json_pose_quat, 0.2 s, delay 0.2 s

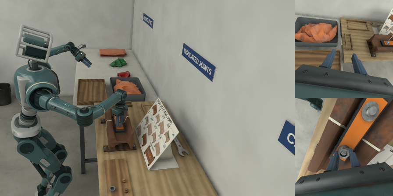R 493 -319 134, 0 1 -100, 85 53 0, 29. L 440 309 320, 67 -32 -66, -43 -90 1, 50. Base. Camera 17 -1610 1018, 41 80 -45, 91 -41 9
{"right": {"position": [0.493, -0.319, 0.134], "rotation": [0.002, -0.484, -0.875, -0.003], "gripper": 0.029}, "left": {"position": [0.440, 0.309, 0.320], "rotation": [0.092, 0.890, -0.199, 0.399], "gripper": 0.050}, "base": [0.000, 0.000, 0.000]}

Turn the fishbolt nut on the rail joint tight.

{"right": {"rotation": [0.000, -0.818, -0.576, -0.003], "gripper": 0.019}}
